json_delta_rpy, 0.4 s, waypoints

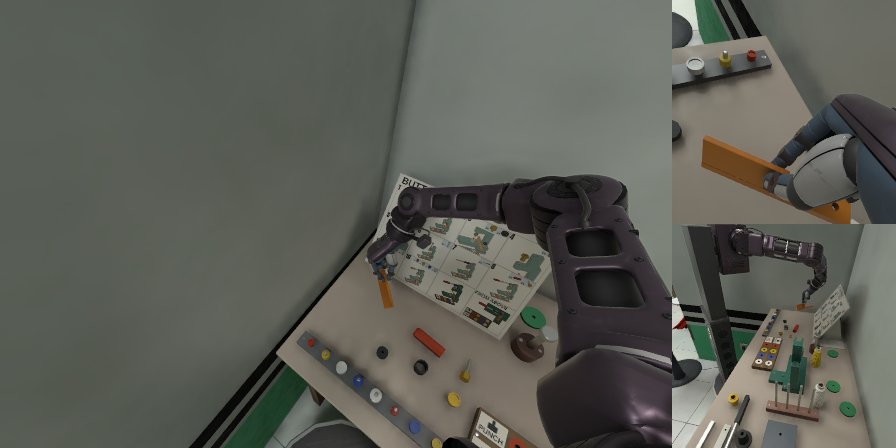R 449 -180 128, -34 -21 -92, 10 96 -26, 0, tips 13 33 104, 14 47 106, 6 37 56, -8 35 50, -18 34 46. Base. Camera 130 -14 701, 66 -9 -75, -14 -99 0

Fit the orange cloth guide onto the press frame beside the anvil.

{"arm": {"position": {"x": -6.6, "y": 9.4, "z": 5.3}, "rotation": {"roll": 1.4, "pitch": 0.1, "yaw": -16.6}, "grip": 0.01, "thumb": {"thumb_x": 0.8, "thumb_y": 5.0, "thumb_z": -1.6}, "index": {"index_x": 1.0, "index_y": -6.7, "index_z": -2.2}, "middle": {"middle_x": 0.0, "middle_y": 0.0, "middle_z": -0.2}, "ring": {"ring_x": -0.1, "ring_y": 0.1, "ring_z": -0.3}, "little": {"little_x": 0.3, "little_y": 0.0, "little_z": 0.1}}, "base": {"forward": 0.0, "left": 0.1, "turn_left": 0.0}}
